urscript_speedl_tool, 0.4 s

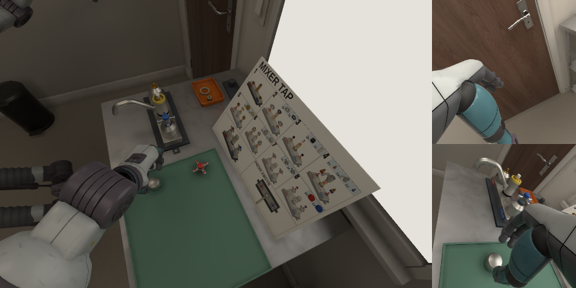R -175 543 220, 0 100 1, 19 -1 98, 49, tips 21 23 153, 34 92 154, 9 93 155. L -435 414 995, 0 100 0, -91 0 -41, 119, tips 22 14 152, 30 -130 154, 6 -130 154. Base. Camera 618, 2 85 52, 100 -2 0

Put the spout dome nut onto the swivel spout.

speedl(in_tool([0.000, -0.005, 0.024, 0.01, -0.01, 0.00]), a=5) # right
rq_move(151) # right
set_thumb([0.000, 0.000, 0.000]) # right
set_index([0.000, 0.000, 0.000]) # right
set_middle([0.000, 0.000, 0.000]) # right
speedl(in_tool([0.000, 0.000, 0.000, 0.00, 0.00, 0.00]), a=5) # left
rq_move(0) # left
set_thumb([0.000, 0.000, 0.000]) # left
set_index([0.000, 0.000, 0.000]) # left
set_middle([0.000, 0.000, 0.000]) # left
set_base([0.000, 0.000, 0.000])
